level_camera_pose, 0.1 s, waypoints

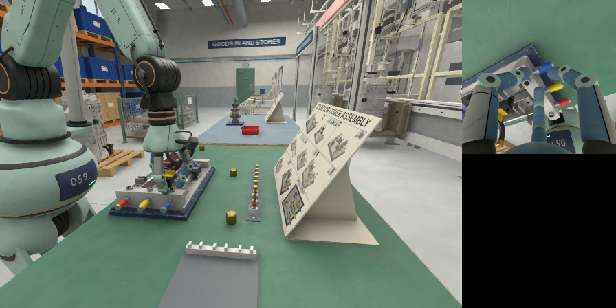R -154 224 480, 0 100 -1, -91 0 -42, 30, tips 0 -23 146, 20 12 146, -20 12 147. Base. Camera 1120, 0 29 96, 100 2 0
R462556370500600499409500458030t500500500i500500500m500500500 B500500500

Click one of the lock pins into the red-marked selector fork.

R471553381499600500416499446031i501500500m501500499
